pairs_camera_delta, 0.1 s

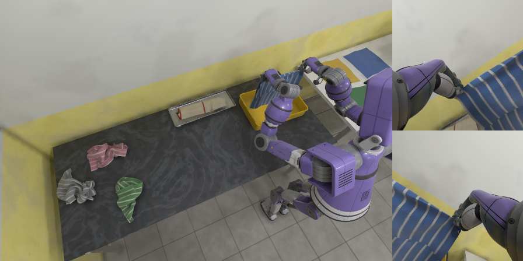R 610 -357 1237, -17 2 99, -30 -95 -3, 0, tips 15 42 123, 22 52 126, 4 51 125, -13 47 121. L 392 -287 1196, -17 2 99, 30 95 3, 0, tips 16 -42 124, 23 -54 127, 7 -51 125, -13 -47 122. Base. Camera 1308, 0 -49 -87

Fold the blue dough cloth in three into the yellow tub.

R: position x=+0 y=+0 z=+0 rotation rx=-0.1 ry=+0.0 rz=+0.0 thumb thumb_x=+5 thumb_y=+31 thumb_z=-17 index index_x=-4 index_y=-26 index_z=-13 middle middle_x=+1 middle_y=-10 middle_z=-5 ring ring_x=+0 ring_y=+0 ring_z=+0 | L: position x=-1 y=+0 z=+0 thumb thumb_x=+4 thumb_y=-36 thumb_z=-20 index index_x=-4 index_y=+26 index_z=-13 middle middle_x=-2 middle_y=+11 middle_z=-6 ring ring_x=+0 ring_y=+0 ring_z=+0 | base forward=+0 left=-19 turn_left=+0.0
